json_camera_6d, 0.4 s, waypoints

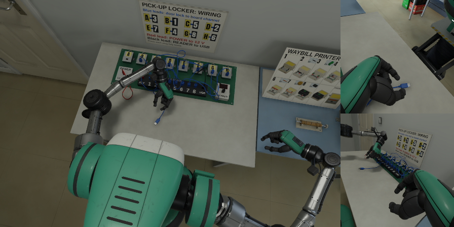R 413 129 842, -56 25 79, -40 -91 1, 12, tips 15 28 124, 15 66 126, 6 44 74, -10 40 66, -21 39 60. L -58 -36 1005, -46 70 54, -86 -51 -7, 12, tips 15 -28 124, 15 -66 125, 6 -44 74, -10 -40 66, -21 -39 60. Base. Camera 1061, 0 -32 -95
{"right": {"position": [0.413, 0.129, 0.842], "rotation": [-0.724, 0.316, -0.613, -0.404, -0.915, 0.006], "gripper": 0.012, "thumb": [0.015, 0.028, 0.124], "index": [0.015, 0.066, 0.126], "middle": [0.006, 0.044, 0.074], "ring": [-0.010, 0.040, 0.066], "little": [-0.021, 0.039, 0.060]}, "left": {"position": [-0.058, -0.036, 1.005], "rotation": [-0.229, 0.491, -0.840, -0.856, -0.513, -0.066], "gripper": 0.012, "thumb": [0.015, -0.028, 0.124], "index": [0.015, -0.066, 0.125], "middle": [0.006, -0.044, 0.074], "ring": [-0.010, -0.040, 0.066], "little": [-0.021, -0.039, 0.060]}, "base": [0.000, 0.000, 0.000]}

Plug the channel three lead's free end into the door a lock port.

{"right": {"position": [0.413, 0.129, 0.842], "rotation": [-0.724, 0.316, -0.613, -0.404, -0.915, 0.006], "gripper": 0.012, "thumb": [0.015, 0.028, 0.124], "index": [0.015, 0.066, 0.125], "middle": [0.006, 0.044, 0.074], "ring": [-0.010, 0.040, 0.065], "little": [-0.021, 0.039, 0.060]}, "left": {"position": [-0.061, 0.010, 1.061], "rotation": [-0.462, 0.394, -0.794, -0.805, -0.562, 0.190], "gripper": 0.012, "thumb": [0.016, -0.027, 0.124], "index": [0.015, -0.068, 0.125], "middle": [0.006, -0.044, 0.074], "ring": [-0.010, -0.040, 0.065], "little": [-0.021, -0.039, 0.059]}, "base": [0.000, 0.000, 0.000]}
